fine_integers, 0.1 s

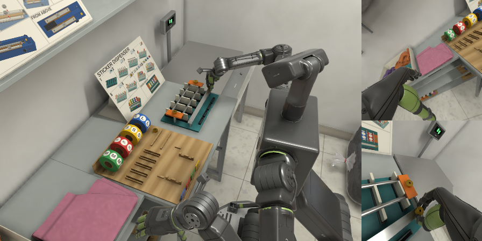R 392 -500 846, -1 0 -100, 46 -89 -1, 17, tips 16 31 124, 24 64 126, 7 62 125, -10 42 56, -22 42 51. L 310 438 1020, -1 0 -100, -100 0 1, 96, tips 15 12 123, 21 -106 124, 4 -106 125, -13 -107 122, -28 -104 102. Base. Camera 147 783 1792, 23 -70 -68, -95 -31 0
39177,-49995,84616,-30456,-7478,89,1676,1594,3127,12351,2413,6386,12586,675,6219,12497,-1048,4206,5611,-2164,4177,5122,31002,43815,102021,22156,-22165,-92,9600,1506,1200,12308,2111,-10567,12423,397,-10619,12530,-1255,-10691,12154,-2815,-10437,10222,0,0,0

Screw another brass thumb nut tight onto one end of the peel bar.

39227,-49905,84565,-31345,-459,175,199,1674,3880,12153,2311,5693,12397,635,5559,12210,-1074,4236,5580,-2115,4173,5115,30998,43838,102005,22150,-22161,-79,9600,1503,1196,12309,2112,-10564,12424,397,-10618,12530,-1257,-10691,12154,-2816,-10437,10222,-1,5,3
